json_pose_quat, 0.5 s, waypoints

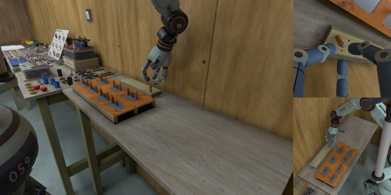R 384 399 57, -26 32 -91, -58 70 41, 23, tips 0 -20 147, 17 9 146, -17 10 146. Base. Camera 343 -292 289, 2 91 -42, 100 -3 -2
{"arm": {"position": [0.384, 0.399, 0.057], "rotation": [0.069, 0.333, -0.919, -0.200], "gripper": 0.023, "thumb": [0.000, -0.020, 0.147], "index": [0.017, 0.009, 0.146], "middle": [-0.017, 0.010, 0.146]}, "base": [0.000, 0.000, 0.000]}

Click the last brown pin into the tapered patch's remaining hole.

{"arm": {"position": [0.376, 0.416, 0.050], "rotation": [0.003, 0.424, -0.905, -0.010], "gripper": 0.024}}
